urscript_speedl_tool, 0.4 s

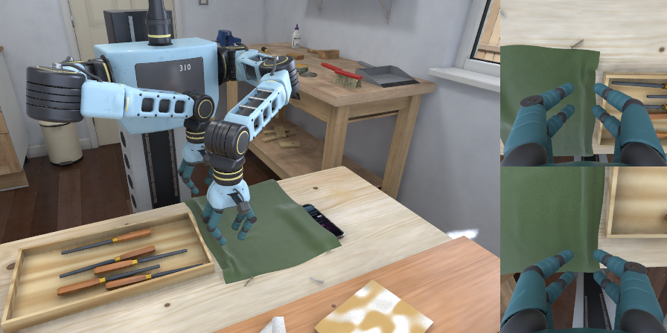R -126 481 802, 0 100 0, -92 0 -40, 26, tips 19 -21 131, 19 21 131, -19 23 131, -19 -23 132. L -41 479 601, 0 100 0, -92 0 -40, 26, tips 19 21 131, 19 -21 131, -19 -21 131, -19 21 131. Base. Camera 561, 1 47 88, 100 -1 0

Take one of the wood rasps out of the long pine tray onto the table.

speedl(in_tool([0.000, -0.001, 0.001, 0.00, 0.00, 0.00]), a=5) # right
rq_move(194) # right
set_thumb([0.000, 0.000, 0.000]) # right
set_index([0.000, 0.000, 0.000]) # right
set_middle([0.000, -0.003, 0.000]) # right
set_ring([0.000, 0.000, 0.000]) # right
speedl(in_tool([0.000, 0.001, -0.002, 0.00, 0.00, 0.00]), a=5) # left
rq_move(195) # left
set_thumb([0.000, 0.000, 0.000]) # left
set_index([0.000, 0.000, 0.000]) # left
set_middle([0.000, 0.000, 0.000]) # left
set_ring([0.000, 0.000, 0.000]) # left
set_base([0.000, 0.000, 0.000])
